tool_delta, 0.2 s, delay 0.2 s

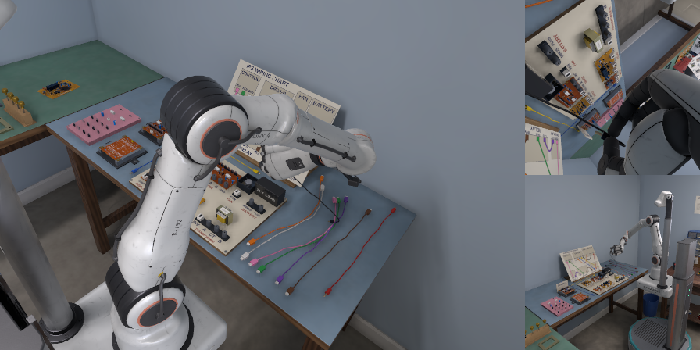R 106 642 839, -21 29 93, -81 48 -33, 0, tips 25 54 154, 27 77 157, 9 64 90, -14 61 80, -31 59 72. Base. Camera 1719, 7 66 74, 99 -11 0

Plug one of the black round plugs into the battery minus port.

R541556531507498534500t504525485i504477484m500500500r500500499l501499501 B500500500
